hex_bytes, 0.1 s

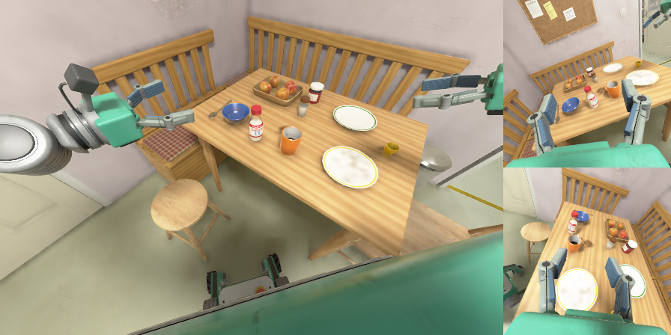R 366 190 340, -65 47 60, 65 -7 75, 64. L -154 187 309, 71 9 70, 69 12 -72, 98. Base. Head -14 53. Camera 518, 0 80 60, 100 0 0

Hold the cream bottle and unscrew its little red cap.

84F83F9178177817B47EC78A7E186880F7F17EB27D800800800800800
